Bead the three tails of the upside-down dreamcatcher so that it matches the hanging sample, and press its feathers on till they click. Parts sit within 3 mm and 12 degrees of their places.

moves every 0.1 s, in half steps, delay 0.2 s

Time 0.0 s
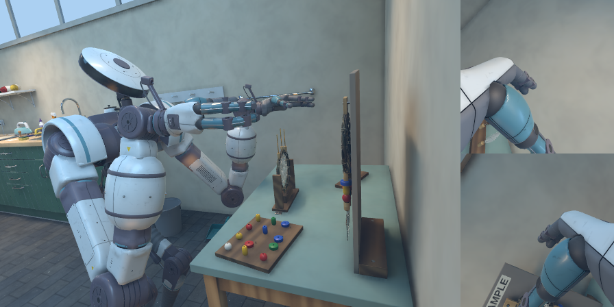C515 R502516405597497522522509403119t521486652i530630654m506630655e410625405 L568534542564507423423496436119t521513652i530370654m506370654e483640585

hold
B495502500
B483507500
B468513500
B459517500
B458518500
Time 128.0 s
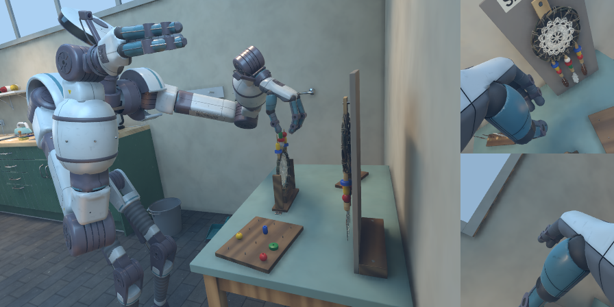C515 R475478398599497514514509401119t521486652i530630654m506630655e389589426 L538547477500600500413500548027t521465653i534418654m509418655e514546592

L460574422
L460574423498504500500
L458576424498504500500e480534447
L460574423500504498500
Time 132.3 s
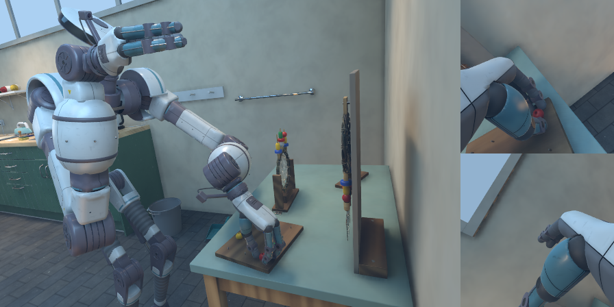C515 R475478398599497514514509401119t521486652i530630654m506630655e389589426 L506617417500600500419500558014t521461654i534427655m509426655e491576548

L502504500t501491497i499505498m500506498
Lt502487496i499506498m499507497
L500502500
Lt501488497
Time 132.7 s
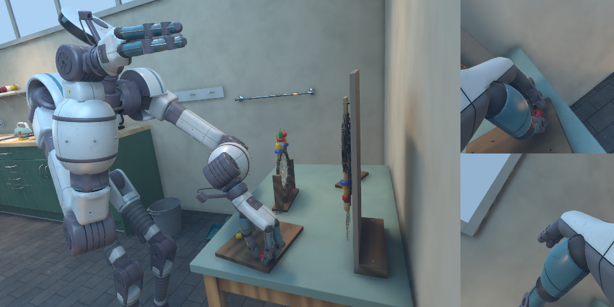C515 R475478398599497514514509401119t521486652i530630654m506630655e389589426 L506617417500600500419500558011t521459653i533428654m509427654e491576548

Lt501489497
hold
L500498500
L500486500
L502470500
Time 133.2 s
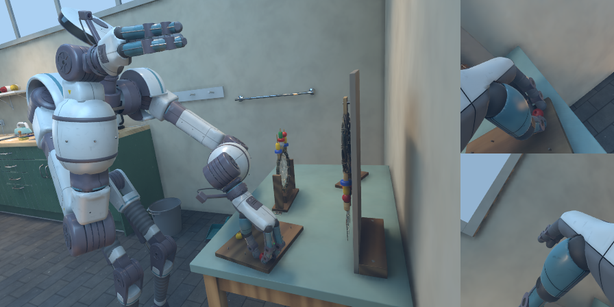C515 R475478398599497514514509401119t521486652i530630654m506630655e389589426 L506617417500600500419500558010t521458653i534429654m508427654e491576548

L503452505
L503444514
L510440531e523478519
L516440547500496500500e529478534
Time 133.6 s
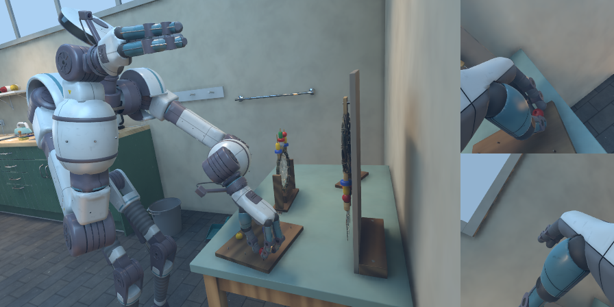C515 R475478398599497514514509401119t521486652i530630654m506630655e390589426 L506612417500600500419500558010t522458653i534428654m508427654e493575548

L525434566
L525432576502496501500
L528430579502496501500
L528430579500494502500
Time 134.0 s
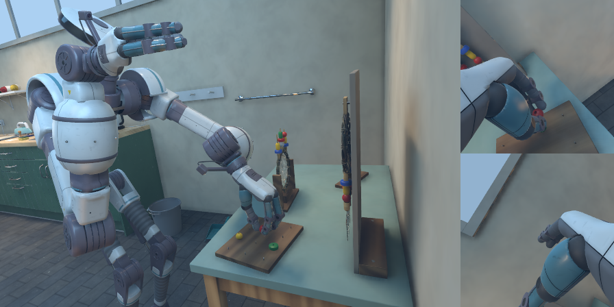C515 R475478398599497514514509401119t521486652i530630654m506630655e390589426 L509599426501600499418501557010t522458653i534428654m508427654e498571555

L528430579t499490497e529470559
L528430579502496500500e529466559
L528428579502494500500e526466555
L528428579e522468554
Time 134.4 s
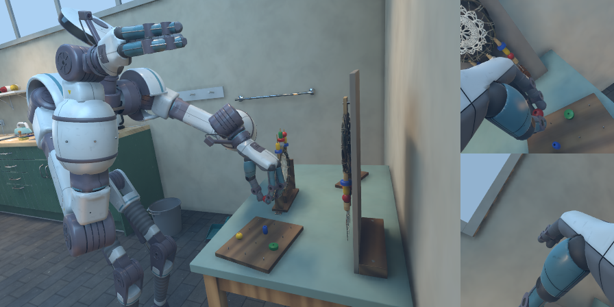C515 R475478398599497514514509401119t521486652i530630654m506630655e390589426 L515584443500600499416501554010t522458653i534429654m508427654e504567567

L528428579502496501500e521466557
L528430579502494501500e518464555
L528430579e518464555
L528430579500496502500e516464556
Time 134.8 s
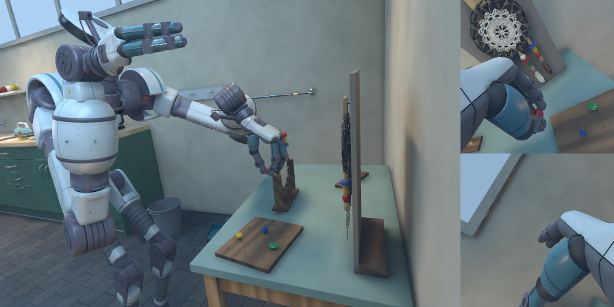C515 R475478398599497514514509401119t521486652i530630654m506630655e390589426 L520569459501600499414501551010t521458653i534429654m508427654e508560580

L528430579500496502500
L528428579502494500500
L529436583502494500500
L531448589502494500500
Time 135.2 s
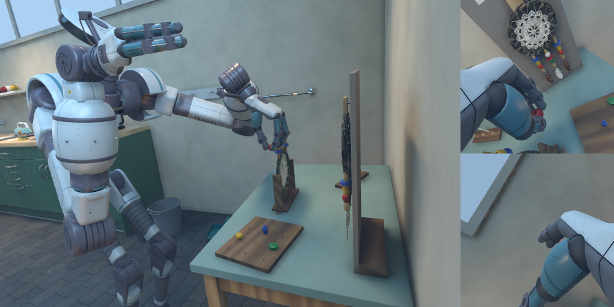C515 R475478398599497514514509401119t521486652i530630654m506630655e390589426 L526555476500600499412501548010t521458653i534429654m508427654e512553592

L534470593500494502500e495474586
L533490591
L526504572
L516510547502498500500
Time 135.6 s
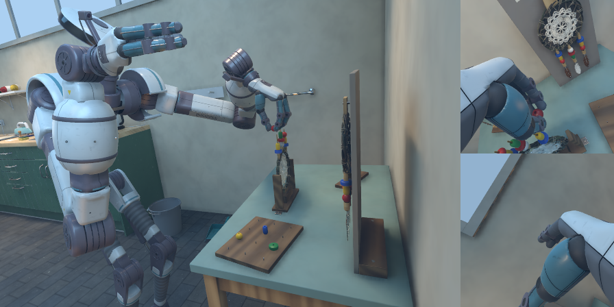C515 R475478398599497514514509401119t521486652i530630654m506630655e390589426 L534544496500600500410500544010t521458653i534429654m508427654e511546612

L507508521
hold
hold
hold
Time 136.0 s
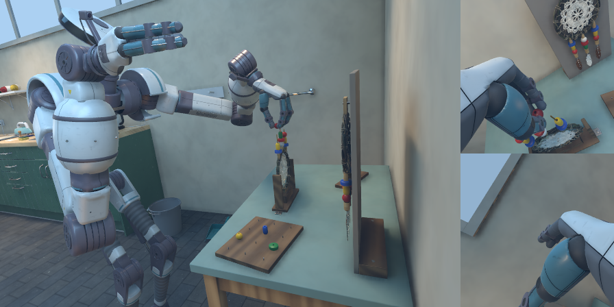C515 R475478398599497514514509401119t521486652i530630654m506630655e390589426 L537545505500600500410500543010t521458653i534429654m508427654e509545619

hold
L497502497
L496506493
L496508491
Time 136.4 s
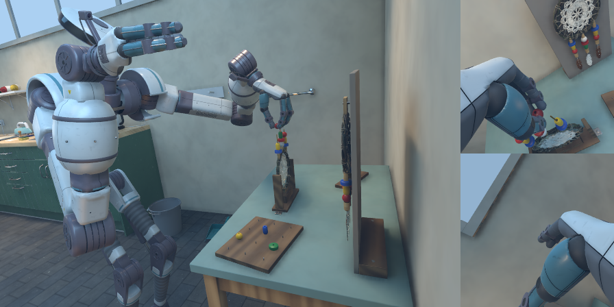C515 R475478398599497514514509401119t521486652i530630654m506630655e390589426 L537545505500600500410500543010t521458653i534429654m508427654e509545618

L496508493
L494508493
L494506491
L494506491
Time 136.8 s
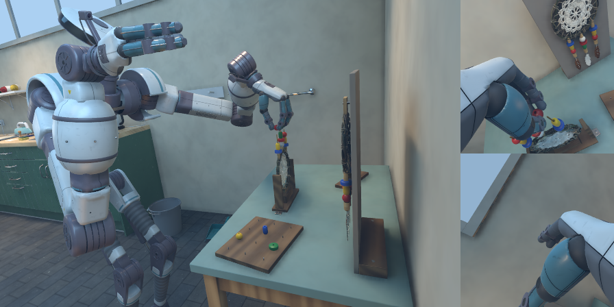C515 R475478398599497514514509401119t521486652i530630654m506630655e390589426 L536547504500600500410500543010t521458653i534429654m508427654e509546617

L496508493
L499510494
L501508496
L502508500
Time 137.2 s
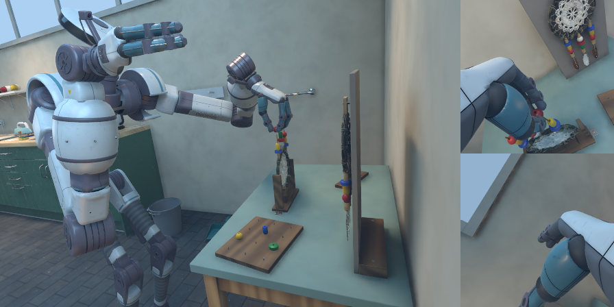C515 R475478398599497514514509401119t521486652i530630654m506630655e390589426 L535548502500600500410500543010t521458653i534429654m508427654e509547616

L502508501
L504508501
L504506501
L502508501
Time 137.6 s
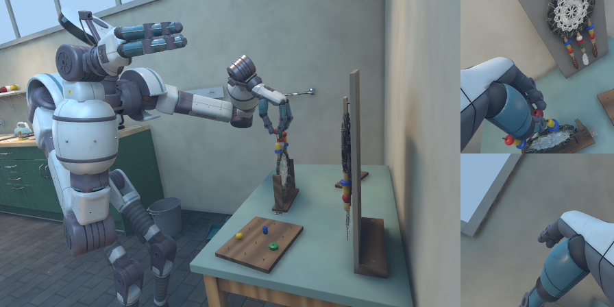C515 R475478398599497514514509401119t521486652i530630654m506630655e390589426 L535550502500600500410500543010t521458653i534429654m508427654e509548616

L500510500t499492498m501505499
L498512500
L498510500m500505498
L500510500i499503499
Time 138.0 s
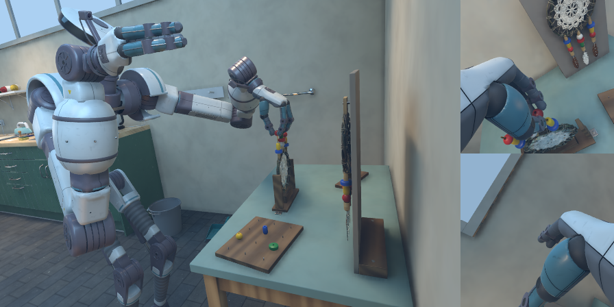C515 R475478398599497514514509401119t521486652i530630654m506630655e390589426 L535551502500600500410500543010t521458653i534429654m509427654e509549617

L500512498t500493498i499502499m500504498
L500512500m500504498
L500512500
L500512500
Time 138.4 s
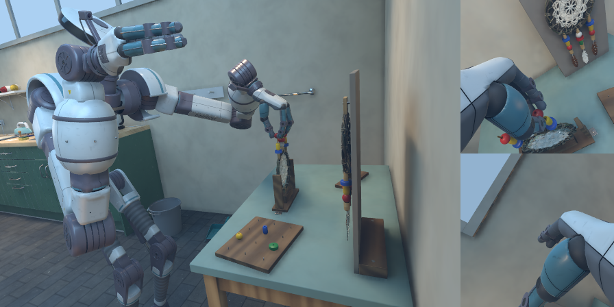C515 R475478398599497514514509401119t521486652i530630654m506630655e390589426 L535554502500600500410500543011t520459653i533429654m509427655e508550617

L500512500
L500512500
L500512500
L500508500
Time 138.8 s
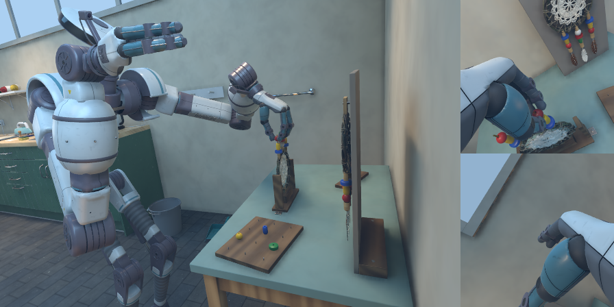C515 R475478398599497514514509401119t521486652i530630654m506630655e390589426 L535557502500600500410500543011t520459653i533429654m509427655e507551618

hold
hold
L500502500
L500504500t500494499m500503499
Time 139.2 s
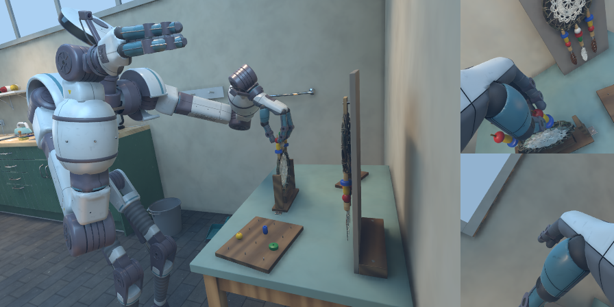C515 R475478398599497514514509401119t521486652i530630654m506630655e390589426 L535558502500600500410500543011t520459653i533429654m509427655e507551619

Lt500498500i500501500m500501500
Lt500501500i500499500m500499500
hold
Lt500501500i500499500m500499500
Li500499500m500499500
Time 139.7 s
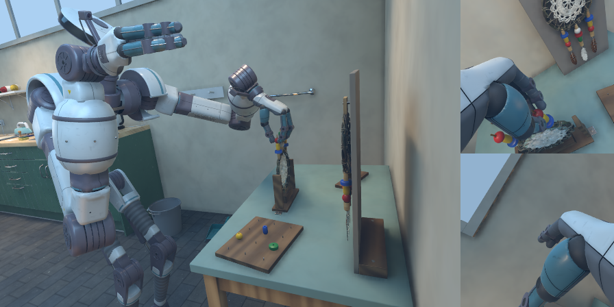C515 R475478398599497514514509401119t521486652i530630654m506630655e390589426 L535558502501600500410500543012t520460654i534428654m509426655e507551619

Lt500503500i500496500m500497500
Lt501507500i500491500m500491500
Lt501508499i500490500m500491499
Lt501504500m500494500
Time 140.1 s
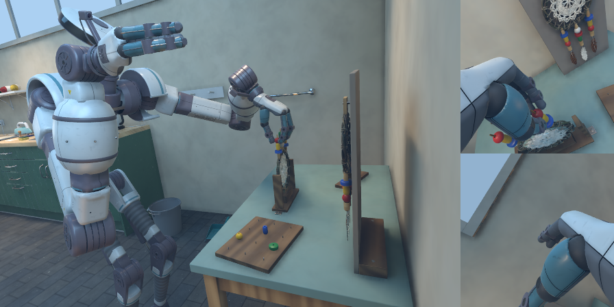C515 R475478398599497514514509401119t521486652i530630654m506630655e390589426 L535558502500600500410500543016t520462654i534426654m509425655e507552619

Li500497501
hold
hold
Lm500501500
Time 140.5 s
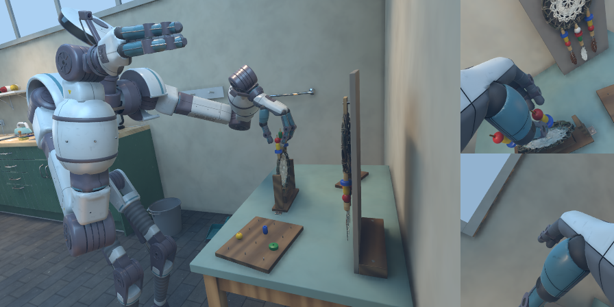C515 R475478398599497514514509401119t521486652i530630654m506630655e390589426 L535558502500600500410500543031t521468653i534416655m509416655e507552619

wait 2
L500486500
L500468500
L500444500e515474486
L500430500e520466481
L500436500
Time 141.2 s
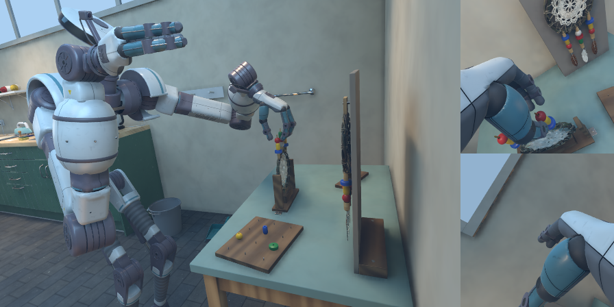C515 R475478398599497514514509401119t521486652i530630654m506630655e390589426 L535554502500600500410500543031t521468653i534416655m509417655e507551618

L500456500
L500478500
hold
hold
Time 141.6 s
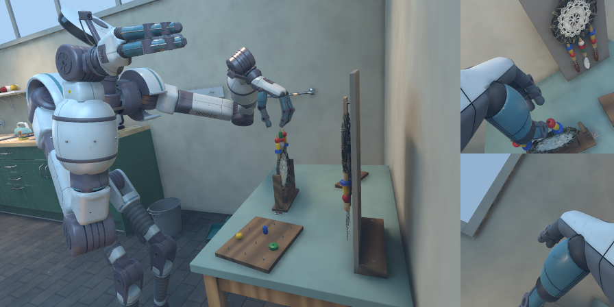C515 R475478398599497514514509401119t521486652i530630654m506630655e390589426 L535542502500600500410500543031t521468653i534416655m509417655e511545614

hold
Lt500504501i500493502m500497501
Lt500518502i499479503m500485502
Lt500534501i498466501m498471502
Lt500539498i496466498m497466501
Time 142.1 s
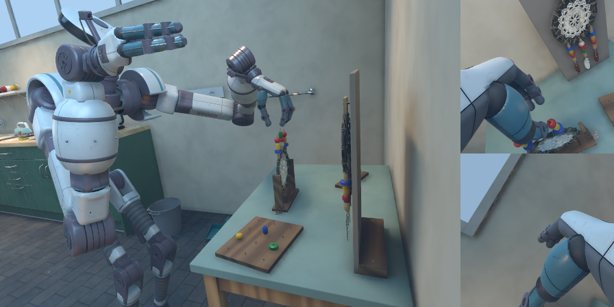C515 R475478398599497514514509401119t521486652i530630654m506630655e390589426 L535542502500600500410500543036t521470654i534412656m509415655e511545614

Lt501529496i497476496m497468498
Li498487496m498480497
hold
hold
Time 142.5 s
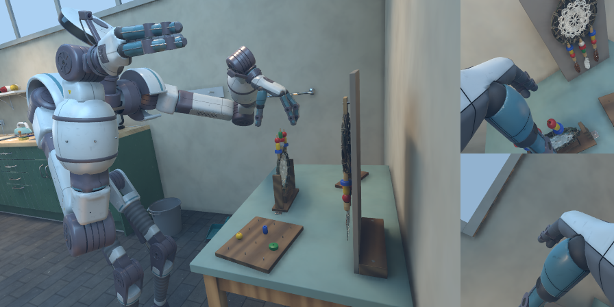C515 R475478398599497514514509401119t521486652i530630654m506630655e390589426 L535542502500600500410500543115t521510653i530374655m506376656e511545614

hold
hold
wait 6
L514500507498502500500t500491501i500499499m500504500
L531500517498504500500t500488501i500503499m500507500
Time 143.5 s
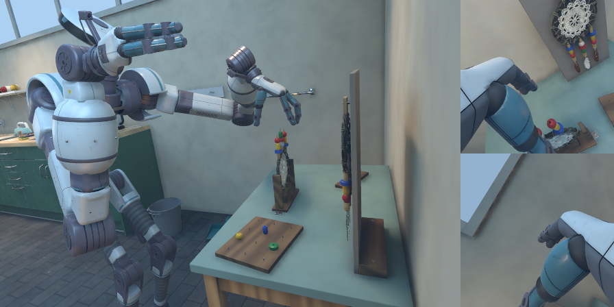C515 R475478398599497514514509401119t521486652i530630654m506630655e390589426 L535542502500600500410500543119t522514652i529376655m506370654e511545614

L558502533500508500500t499486501i500506499m500510500
L577506542500512500500t499488500i500506499m500511500
L589510550500512500500t499489500i500507499m500511500
L591514551500512500500t500489500i500508500m500511500
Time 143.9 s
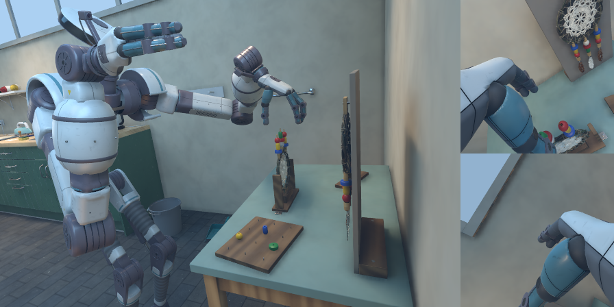C515 R475478398599497514514509401119t521486652i530630654m506630655e390589426 L544542506500600500412500547100t522500653i529382655m506379654e510544618

L591520551500512500500t500489500i500510500m500511500
L591524551498512499500t500489500i500511500m500511500e484488543
L591530551498514499500t500489500i500511500m500511500
L591532551500518498500t500491500i501511500m500511500
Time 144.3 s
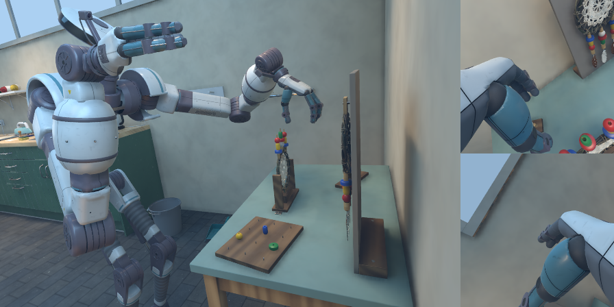C515 R475478398599497514514509401119t521486652i530630654m506630655e390589426 L563546517499600501417499555074t521487653i529392655m506393654e507542628

L586540548500520500500t500492500i501511500m500511500
L586542546500520498500t500492500i500511500m500511500
L586546546500518498500t500492500i500511500m500511500
L584550547500516498500t500492500i500511500m500510500
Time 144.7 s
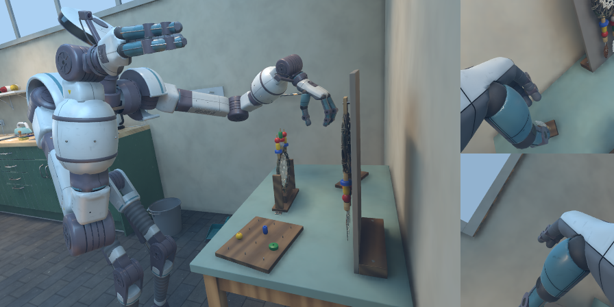C515 R475478398599497514514509401119t521486652i530630654m506630655e389589426 L581553527499600500425499566049t521476653i530406655m506407654e505541633

L582552547500514498500t501500500i500502500m500501500
L582552545500514498500t501496499i500504499m500501499
L584552545500514498500t501500500i500502500m500502500
L584550545500514500500t500497500i500503500
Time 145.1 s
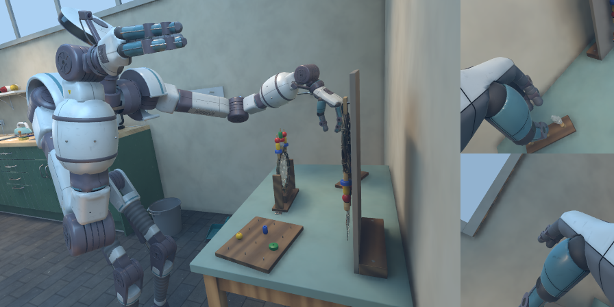C515 R475478398599497514514509401119t521486652i530630654m506630655e389589426 L599564537500600500433500574033t521469653i530416655m506415654e505542632

L584550545500514500500t500501501i500499501m500499501
L583550543500516498500t500496500i500502500m500500499
L581550543501514498500t499500500i500501500m500501500
L577544542501514498500t500499500i500502500m500501500
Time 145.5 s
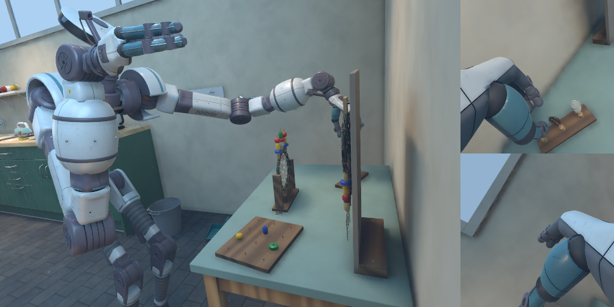C515 R475478398599497514514509401119t521486652i530630654m506630655e389589426 L616575546499600499442500581030t522468653i530418655m506417655e508544624

L557534531501510498500t500495499i500504499m500502500
L538522519501506498500t500501500i500500499m500499500
L518510508t500499500i500499500m500501500
L505500503t500501501
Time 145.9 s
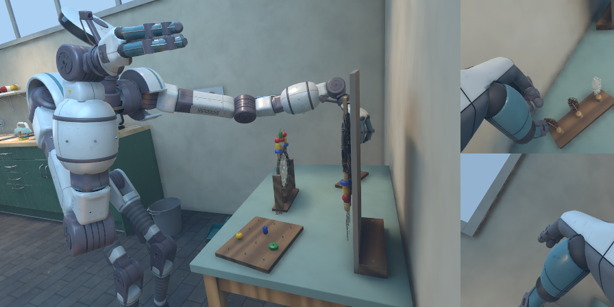C515 R475478398599497514514509401119t521486652i530630654m506630655e389589426 L630584554499600499449500586024t522464653i530421654m506418654e513540610

hold
hold
L501516498500502500500
L501536496500504500500
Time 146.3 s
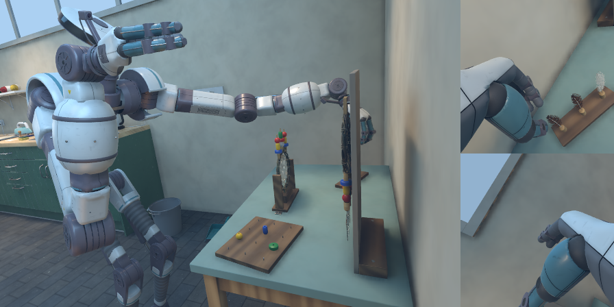C515 R475478398599497514514509401119t521486652i530630654m506630655e389589426 L632584555500600500450500586026t522465654i530419655m506419654e514539608

L500568494500504500500
L501590498
L500602500
L500596500e497522478
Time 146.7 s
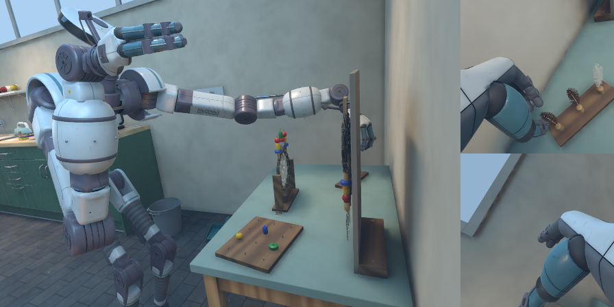C515 R475478398599497514514509401119t521486652i530630654m506630655e389589426 L632594554500600500452500587026t522465654i530419655m506419654e514541605

L500574500
L500552500
L500536500
L500530500
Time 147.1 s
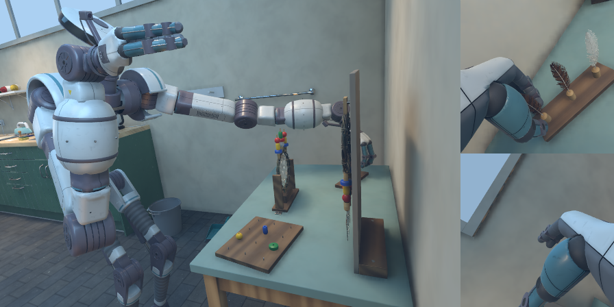C515 R475478398599497514514509401119t521486652i530630654m506630655e389589426 L632612554500600500452500588026t522465654i530419655m506419654e514545600

L500518498
hold
hold
hold
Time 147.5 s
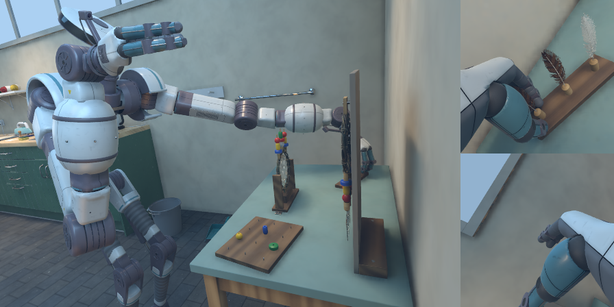C515 R475478398599497514514509401119t521486652i530630654m506630655e389589426 L632617554500600500452500587026t522465654i530419655m506419654e514546597

hold
L502500501t500497500i500502500m500501500
Lt500494500i500505500m500504500
Lt500494500i500505500m500504500
Lt500494500i500505500m500505500
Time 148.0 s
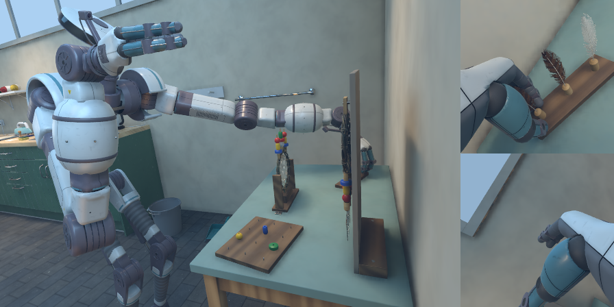C515 R475478398599497514514509401119t521486652i530630654m506630655e389589426 L632617554500600500451500587025t522464654i530419655m506419654e514546597

Lt500494500i500505500m500505500
Lt500495500i500505500m500505500
Lt500500499i500501499m500505500
Lt500500499i500500499m500505500
